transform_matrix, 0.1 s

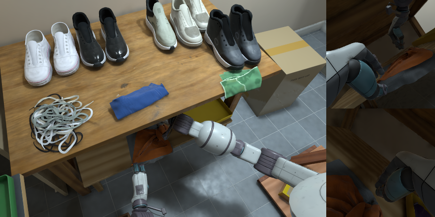R 930 90 428, 30 7 -95, 92 23 31, 0, tips 21 50 153, 30 65 154, 6 63 154. L 706 279 391, 67 -17 -72, -70 18 -69, 28, tips 22 -33 153, 30 -82 154, 6 -82 154. Base. Camera 342 345 1495, 50 -25 -83, -43 -90 1
right matrix: -0.241 0.924 0.297 0.930 0.971 0.229 0.074 0.090 0.001 0.306 -0.952 0.428; gripper: 0.000; thumb: 0.021 0.050 0.153; index: 0.030 0.065 0.154; middle: 0.006 0.063 0.154
left matrix: -0.246 -0.701 0.670 0.706 -0.969 0.177 -0.171 0.279 0.001 -0.691 -0.723 0.391; gripper: 0.028; thumb: 0.022 -0.033 0.153; index: 0.030 -0.082 0.154; middle: 0.006 -0.082 0.154
base: 0.000 0.000 0.000

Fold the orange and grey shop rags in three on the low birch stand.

right matrix: -0.241 0.924 0.297 0.932 0.971 0.229 0.074 0.092 0.001 0.306 -0.952 0.421; thumb: 0.022 0.053 0.152; index: 0.030 0.062 0.153; middle: 0.006 0.063 0.153
left matrix: -0.251 -0.715 0.653 0.711 -0.968 0.182 -0.173 0.277 0.005 -0.675 -0.737 0.401; gripper: 0.023; thumb: 0.022 -0.038 0.153; index: 0.030 -0.080 0.154; middle: 0.006 -0.079 0.154
